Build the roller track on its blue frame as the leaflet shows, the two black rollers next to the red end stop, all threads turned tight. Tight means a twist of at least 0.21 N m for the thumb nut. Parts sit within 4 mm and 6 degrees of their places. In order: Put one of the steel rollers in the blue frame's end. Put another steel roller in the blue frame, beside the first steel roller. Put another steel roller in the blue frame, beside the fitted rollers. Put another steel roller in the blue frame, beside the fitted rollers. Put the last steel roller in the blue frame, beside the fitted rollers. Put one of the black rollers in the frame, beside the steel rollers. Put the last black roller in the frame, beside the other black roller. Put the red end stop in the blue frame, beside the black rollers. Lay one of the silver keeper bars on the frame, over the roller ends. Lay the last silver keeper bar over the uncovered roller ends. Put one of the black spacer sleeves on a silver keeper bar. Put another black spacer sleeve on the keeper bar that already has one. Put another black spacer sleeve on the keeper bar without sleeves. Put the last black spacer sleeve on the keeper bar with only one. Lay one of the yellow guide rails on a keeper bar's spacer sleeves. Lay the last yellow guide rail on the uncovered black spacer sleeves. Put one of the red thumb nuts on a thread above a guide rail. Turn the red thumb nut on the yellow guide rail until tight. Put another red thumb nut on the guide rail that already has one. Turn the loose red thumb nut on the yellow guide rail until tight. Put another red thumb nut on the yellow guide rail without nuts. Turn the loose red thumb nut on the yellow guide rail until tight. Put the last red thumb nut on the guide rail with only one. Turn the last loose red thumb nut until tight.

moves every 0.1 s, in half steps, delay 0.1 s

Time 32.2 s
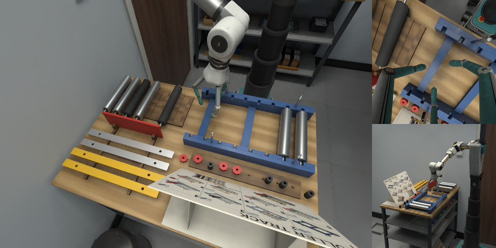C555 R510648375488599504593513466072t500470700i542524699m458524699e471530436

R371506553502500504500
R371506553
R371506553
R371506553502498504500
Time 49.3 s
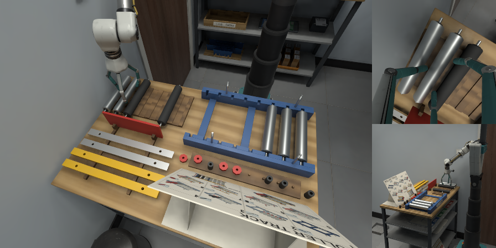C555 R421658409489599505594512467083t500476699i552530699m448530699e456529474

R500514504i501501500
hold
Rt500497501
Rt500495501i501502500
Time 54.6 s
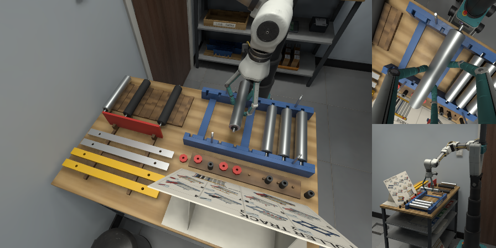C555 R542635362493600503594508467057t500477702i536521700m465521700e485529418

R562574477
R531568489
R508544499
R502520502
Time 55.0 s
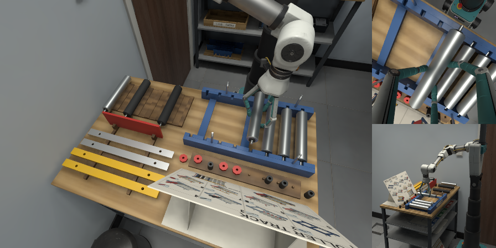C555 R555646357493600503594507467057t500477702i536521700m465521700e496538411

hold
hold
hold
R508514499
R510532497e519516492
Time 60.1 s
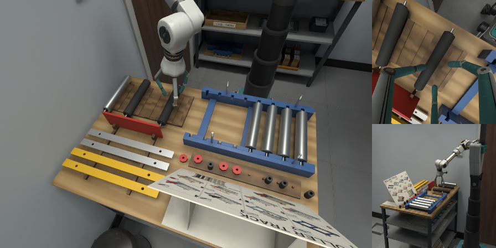C555 R473648389485599505593516467064t500471700i539523699m465522699e460527458

R375504548e485492555
R377504548501498506500
R375504548
R375504550501500506500
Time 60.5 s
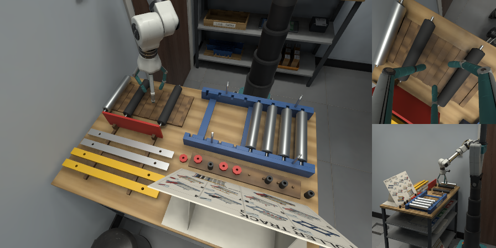C555 R451649397483598506593518468064t500471700i539523699m465522699e457525468

R375504550
R377504550502500504500e498500528
R377504550500500504500e498498520
R382504546499500506500
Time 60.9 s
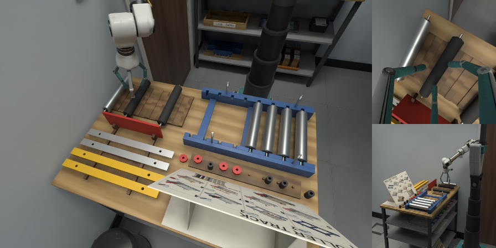C555 R429650406481598507593520468064t500471700i539523699m465522699e456526475

R398504541
R421500531502500504500
R454498520
hold
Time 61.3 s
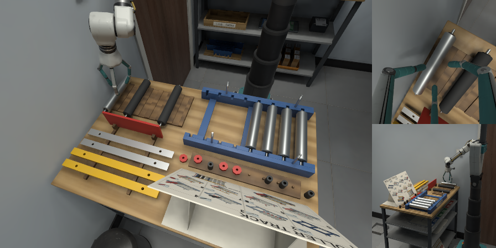C555 R411651412479598507592522468064t500471700i539523699m465522699e456526477

hold
hold
hold
hold
hold
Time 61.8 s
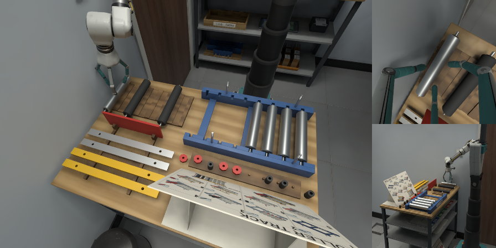C555 R410651413478597508592523468064t500471700i539523699m465522699e456526476

R504496500
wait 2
Rt500505499i512507500m485507500
Ri513507500m484508500
Ri511505500m486506500
Rt500501500
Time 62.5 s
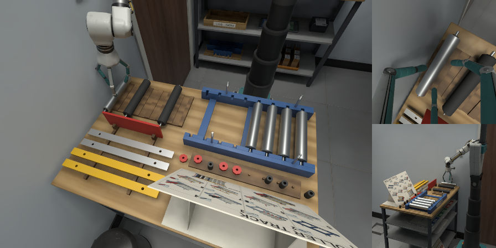C555 R410651412478597508592523468078t500475699i548529699m453528700e456526476

hold
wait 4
R502514504
R499532506498500500500
R497544506
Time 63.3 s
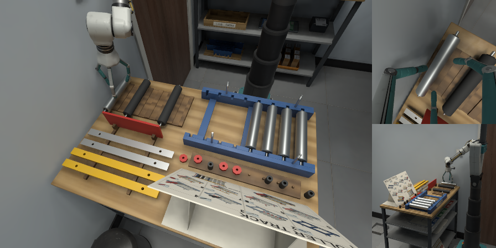C555 R410652412478597508592523468083t500476699i552530699m448530699e456526476

R494544505
R496536504
R496526504
R500514504
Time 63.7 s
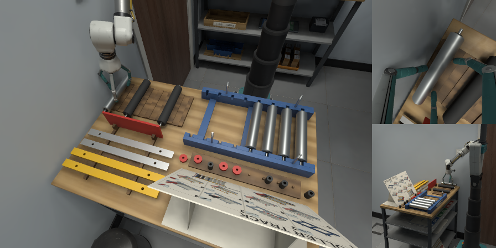C555 R408660413479597507592522468083t500476699i552530699m448530699e457530473

Rt500499501
Rt500498501
Rt500498501
Rt500498501
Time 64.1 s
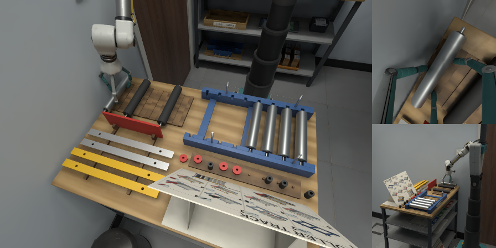C555 R408662413478597507592523468084t500475700i552530699m448530699e457531472

Rt500499500i491495500m510495500
Rt500514498
Rt500521494
Ri492494501m507494500
Ri490490500m508490499
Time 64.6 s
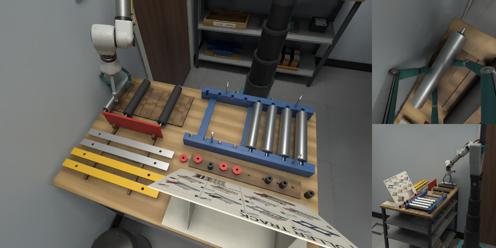C555 R408662413478597507592523468070t500483699i545529699m455529700e457531472

Ri488485500m510484499
Ri488481498m511480498
Ri490478498m511478498
Ri493479497m510478498
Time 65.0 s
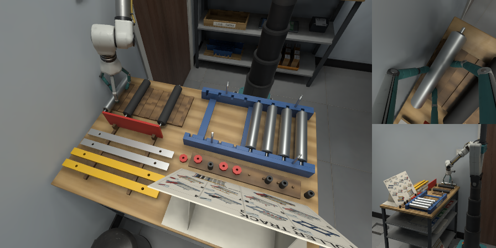C555 R408662413479597507592522468066t500481699i541526700m457526699e457531472

hold
hold
hold
R498478504
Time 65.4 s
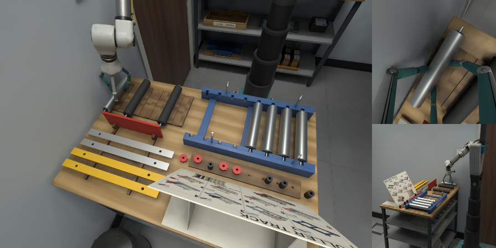C555 R409662413479598506592522468065t500478700i541523700m458523700e457531472

R504458502
R525438492500500500500e492470517
R556432483500500498500i502505500m497504500e492466517
R591440470498500496500i503508500m494509499
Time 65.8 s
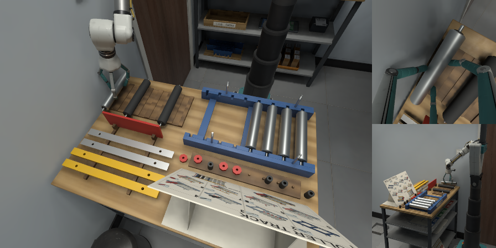C555 R410656413479598506592522468064t500476700i541521699m460521700e456529475

R614454462499500494500i505509500m492510499
R624466456499500494500i503501500m494504499
R628474455499500494500i500497500m501497500
R626478457499500494500i498495500m504494501e502494476
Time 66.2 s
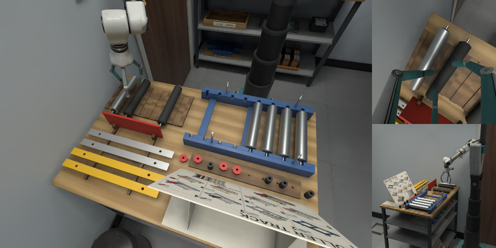C555 R428649406482598506593519468064t500495695i545530700m452531699e456525477

R591482470i497496500
hold
Rm501499500
hold
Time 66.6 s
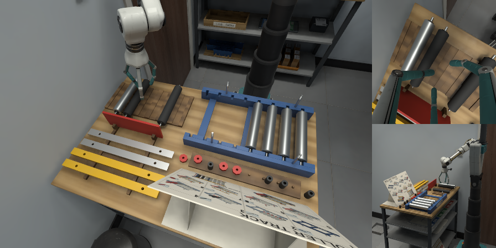C555 R443646401483598505593517468057t500495695i543525700m457525700e456523475

R502498502500500500500
hold
Rt500488503i487492500m513493500
Rt500465505i492495500m509495500
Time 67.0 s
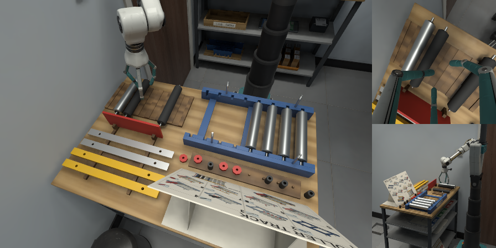C555 R442646401484599505593517468056t500495695i542525700m458525700e456524475

R502496502t500463504i500499500m501499500
R483496509498500498500t500471501i510506500m490505500
R456496518498500496500t500481500i514508500m486508500
R421498533497500492500t500486500i512507500m487507500
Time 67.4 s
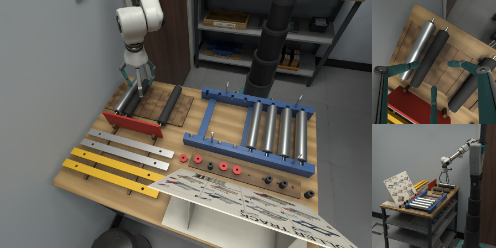C555 R441646401484599505593516468083t500452699i541524700m459524700e456523475

R396500543497500490500m492505500
R402512540495500488500
R429528532497500490500t500499500
R462528517497500494500
